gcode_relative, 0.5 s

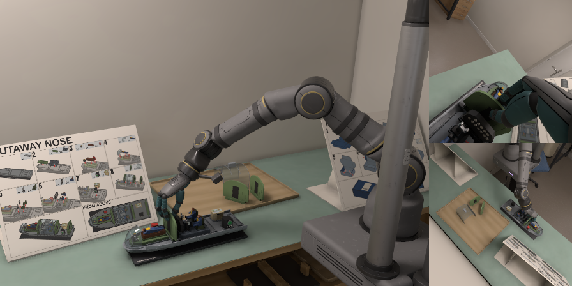R 376 469 94, 2 9 -100, -9 99 9, 2, tips 12 31 104, 16 46 106, 3 46 105. Base. Camera -670 864 710, 84 -42 -34, -44 -90 2

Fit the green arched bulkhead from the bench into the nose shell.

G91 G1 X0.0 Y0.0 Z0.0 A0.0 B0.0 C0.0 S16.8
M100 (thumb) 0.0 -7.0 0.3
M100 (index) 0.0 7.8 0.2
M100 (middle) -0.1 8.0 0.2
